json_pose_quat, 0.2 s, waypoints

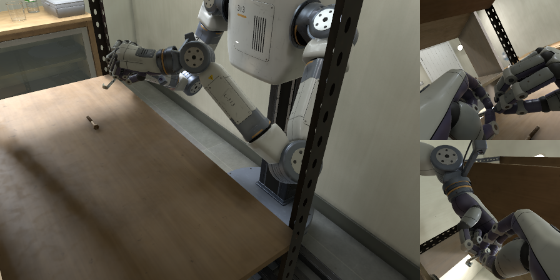R 512 -51 961, 72 69 -8, -25 36 90, 2, tips 15 37 124, 24 55 125, 6 54 125, -10 40 65, -21 39 58. L 539 -35 953, 41 -55 -73, -64 39 -66, 0, tips 18 -39 105, 19 -52 108, 6 -45 63, -10 -42 56, -22 -42 51. Camera 787 706 1279, -48 -67 -56, -81 58 1
{"right": {"position": [0.512, -0.051, 0.961], "rotation": [0.399, 0.131, 0.723, 0.549], "gripper": 0.002, "thumb": [0.015, 0.037, 0.124], "index": [0.024, 0.055, 0.125], "middle": [0.006, 0.054, 0.125], "ring": [-0.010, 0.040, 0.065], "little": [-0.021, 0.039, 0.058]}, "left": {"position": [0.539, -0.035, 0.953], "rotation": [0.065, -0.414, 0.832, -0.364], "gripper": 0.000, "thumb": [0.018, -0.039, 0.105], "index": [0.019, -0.052, 0.108], "middle": [0.006, -0.045, 0.063], "ring": [-0.010, -0.042, 0.056], "little": [-0.022, -0.042, 0.051]}}

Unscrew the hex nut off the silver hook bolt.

{"right": {"rotation": [0.517, -0.048, 0.735, 0.438], "gripper": 0.000, "thumb": [0.017, 0.048, 0.121], "index": [0.023, 0.050, 0.123], "middle": [0.006, 0.049, 0.123], "ring": [-0.010, 0.040, 0.062], "little": [-0.020, 0.040, 0.056]}, "left": {"position": [0.538, -0.034, 0.953], "rotation": [0.035, -0.427, 0.860, -0.277], "thumb": [0.021, -0.054, 0.098], "index": [0.023, -0.036, 0.095], "ring": [-0.011, -0.042, 0.057], "little": [-0.021, -0.041, 0.052]}}
